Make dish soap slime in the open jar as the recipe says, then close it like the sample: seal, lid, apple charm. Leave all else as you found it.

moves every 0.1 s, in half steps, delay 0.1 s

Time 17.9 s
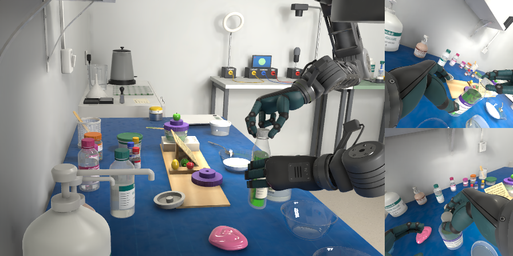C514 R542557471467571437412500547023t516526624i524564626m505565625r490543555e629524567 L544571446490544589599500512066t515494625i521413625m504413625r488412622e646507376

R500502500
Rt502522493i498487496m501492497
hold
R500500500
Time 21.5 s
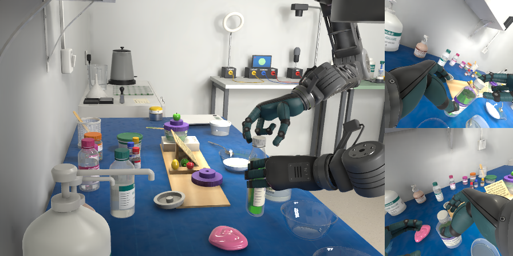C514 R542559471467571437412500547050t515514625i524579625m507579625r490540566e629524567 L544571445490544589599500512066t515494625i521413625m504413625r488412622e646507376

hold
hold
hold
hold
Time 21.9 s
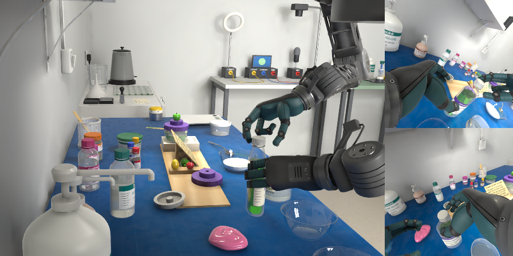C514 R542559471467571437412500547050t515514625i524579625m507579625r490540566e629524567 L544571445490544589599500512066t515494625i521413625m504413625r488412622e646507376

hold
hold
hold
R503480507 L499502506
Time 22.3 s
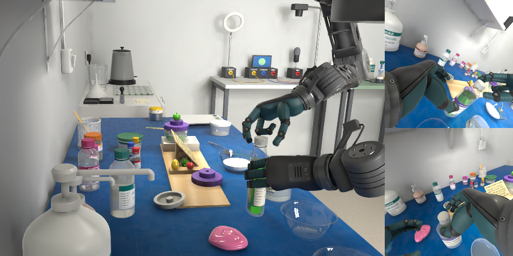C514 R542559471467571437412500547050t515514625i524579625m507579625r490540566e629524567 L544571445490544589599500512066t515494625i521413625m504413625r488412622e646507376

R505460514502500499500 L500506510
R497450520509500496500 L498508516
R485452519516500491500e491508486 L498508516
R468462515528502486500e456528467 L497506514
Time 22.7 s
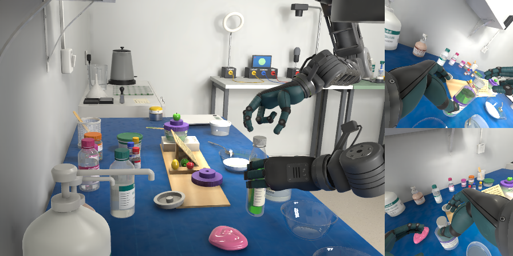C514 R541550475469575442412500547050t515514625i523579625m507579625r490540566e629524567 L544572448490544589599500511066t515494625i521413625m504413625r488412622e645509377

R461474507539502480500e422544449 L497506512
R466480496549502474500e392550428
R480482487554502471500e393540403
R502482476554502471500e423522388
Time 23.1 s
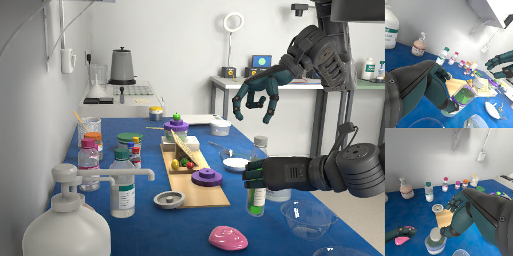C514 R536546476483594470412500548050t515514625i523579625m507579625r490540566e610533553 L544573450490544589599500512066t515494625i521413625m504413625r488412622e645510378

R519486470548502472500e438508395
R525488471538502478500e444500421
R520492478528502486500e473494438
R513496487516500491500e501494461
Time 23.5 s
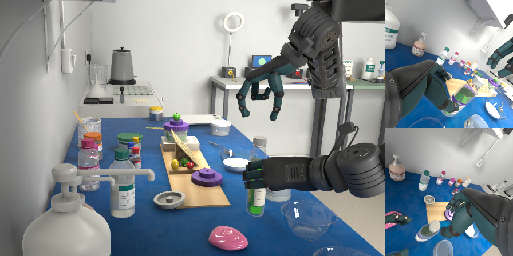C514 R540544471499600498413500549050t515514625i523579625m507579625r490540566e600533535 L544573450490544589599500512066t515494625i521413625m504413625r488412622e645510378

hold
hold
hold
hold
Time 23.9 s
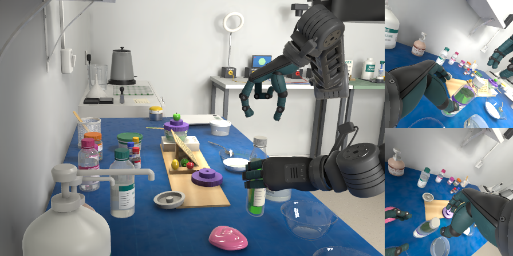C514 R541544471500600500413500548050t515514625i523579625m507579625r490540566e601533533 L544573450490544589599500511066t515494625i521413625m504413625r488412622e645510378

hold
L498510516500504502500
L499520533499508506500
L498530553501510506500
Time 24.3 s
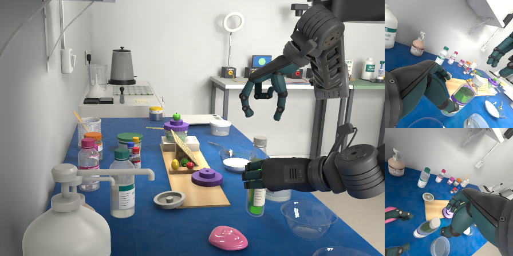C514 R541544470500600500413500549050t515514625i523579625m507579625r490540566e601533533 L544575453491544589600502509066t515494625i521413625m504413625r488412622e644512380

L498534563501508504500
L496532563499504504500
L498528553
L499522539
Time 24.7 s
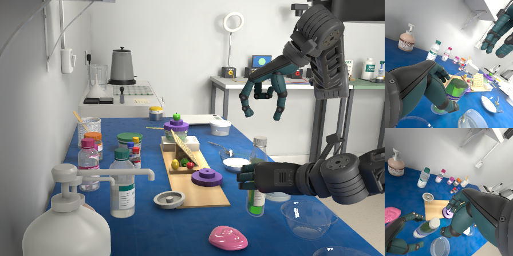C514 R541544471500600500413500549050t515514625i523579625m507579625r490540566e601533533 L543580464493544590600505505066t515494625i521413625m504413625r488412622e641518387

L498514528
L497506514
hold
hold
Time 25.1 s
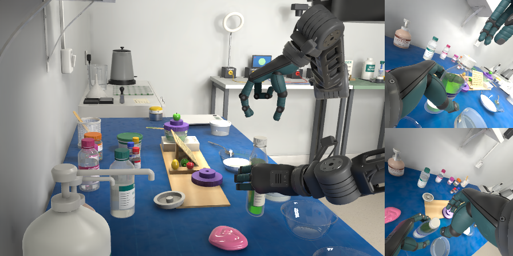C514 R541544471500600500413500549050t515514625i523579625m507579625r490540566e601533533 L543583469493544590600505505066t515494625i521413625m504413625r488412622e640521392

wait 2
Lt500497500i500506500m500505500r500505500
hold
Lt500497500i500505500m500505500r500505500
Lt500497500i500505500m500505500r500505500
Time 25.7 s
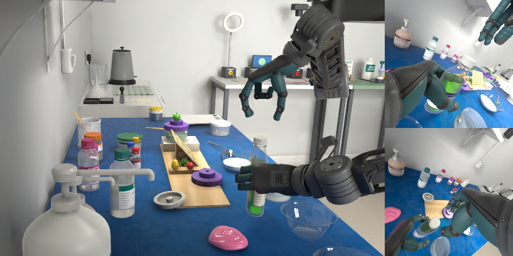C514 R541544471500600500413500549050t515514625i523579625m507579625r490540566e601533533 L543583469493544590600505505058t515491625i521419625m504417625r488417622e640521392

Lt500497500i500505500m500505500r500505500
Lt500497500i500505500m500505500r500505500
Lt500496500i500505500m500505500r500505500
Lt500496500i500499500m500505500r500505500
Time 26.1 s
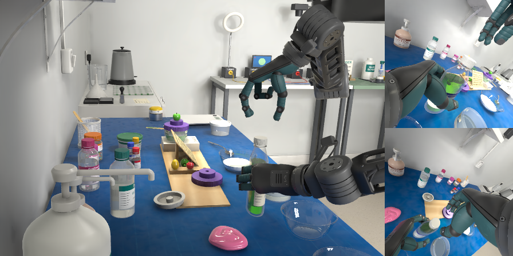C514 R541544471500600500413500549050t515514625i523579625m507579625r490540566e601533533 L543583469493544590600505505049t515488625i521424625m504423626r488423622e640521392

Lt500496500i500498500m500505500r500505500
Lt500496500m500501500r500505500
Lt500495500r500505500
Lt500495500r500505500
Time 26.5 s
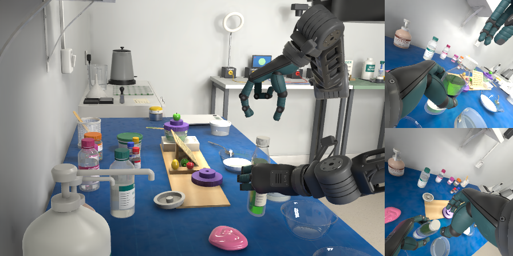C514 R541544471500600500413500549050t515514625i523579625m507579625r490540566e601533533 L543583469493544590600505505044t515483625i521422625m504426626r488429622e640521392

Lt500494500m500499500r500500499
Lt500499499m500501499r500500499
Lt500487497i500507499m500505499r500501500
Lt501475493i500514498m500508498r500503500
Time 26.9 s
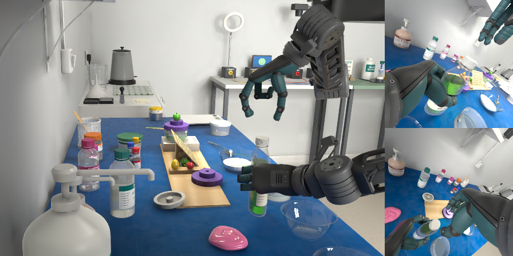C514 R541544471501600500413500549050t515514625i523579625m507579625r490540566e601533533 L543583469493544590600505505039t516479624i521424625m504426625r487429621e640521392

Lt503467489i499518496m500510497r500505499
L500500500m500511497r501507498
Lt502469489i499517496m500513496
hold
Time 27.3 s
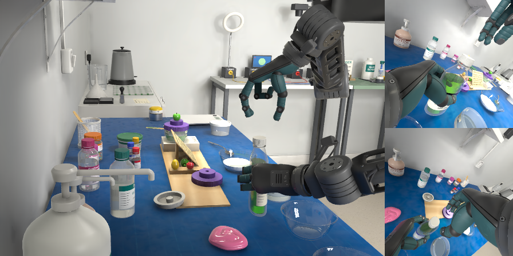C514 R541544471500600500413500549050t515514625i523579625m507579625r490540566e601533533 L543583469493544590600505505033t517475624i520427625m504427625r487430621e640521392

Li500517496
Lt500469489
hold
R500504500t500503500i500499500m500499500 L500502500
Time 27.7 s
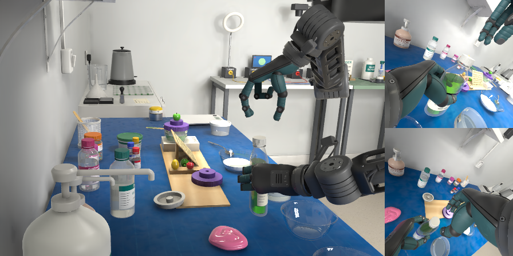C514 R541544471501600500413500549050t515514625i523579625m507579625r490540566e601533533 L543583469493544590600505505033t517476624i521427625m503428625r488430621e640521392

R503510497t501510499i500495500m499495499r500500498e495502505 L502506500499500504500
R505514495t500504500i500498500m500498500r500500499e490502508 L502510499501500506500
R505516495t501511498i500494499m500494499r500500498e490502508 L504514499501500506500
R505518495t499497500i500499500m500500501r500500501e492502506 L504514499499500506500
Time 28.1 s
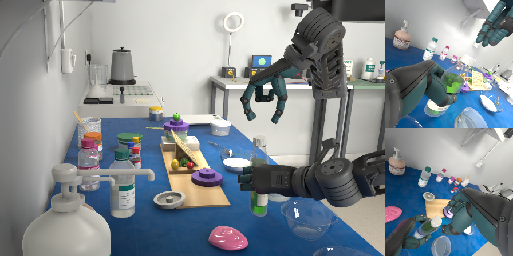C514 R542546470500600500413500549039t515521624i523575625m506576625r490540565e600533534 L543583469492543590600508505033t519476624i521427625m504428625r488431621e642522396

R505518495e490502506 Lt497469489m501511497r500504500
R505512495i500502501e493502504
Ri500501500
Lt495469489r500505499
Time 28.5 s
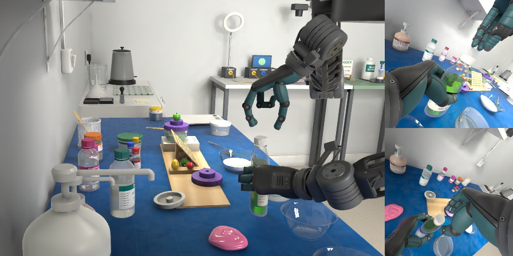C514 R543549469500600500413500548043t515518624i524576626m506576626r490540566e599534535 L543584469491543590599510505033t519476624i521427625m505428625r488431621e643523398

hold
hold
R494514499e484502507
R490528498e470504514 Lt494469489
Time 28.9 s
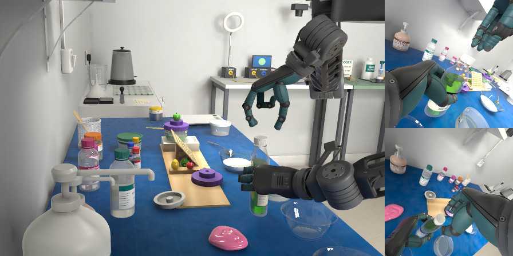C514 R543550468500600500413500549043t515518624i524576625m506576626r490540566e597534536 L543584469491543590599510505033t519476624i521428625m505428625r488431621e643523398

R488536499e467504519 L502512500
R494536501e471502518
R498530500e482502514 Lt493469489
R500522500
